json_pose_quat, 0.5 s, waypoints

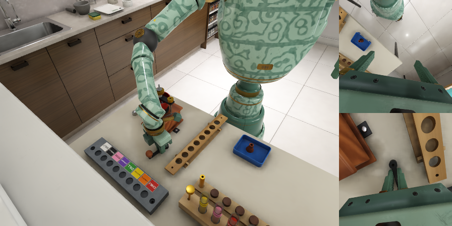R 458 -389 13, -6 7 -100, 70 71 1, 11. L 362 181 308, 0 1 -100, 0 100 1, 110. Base. Camera 917 -271 654, -71 -12 -70, -13 99 -4
{"right": {"position": [0.458, -0.389, 0.013], "rotation": [0.041, -0.380, -0.924, -0.023], "gripper": 0.011}, "left": {"position": [0.362, 0.181, 0.308], "rotation": [0.000, 0.000, -1.000, -0.003], "gripper": 0.110}, "base": [0.000, 0.000, 0.000]}

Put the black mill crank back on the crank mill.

{"right": {"position": [0.456, -0.389, 0.068], "rotation": [0.037, -0.365, -0.930, -0.022], "gripper": 0.000}}
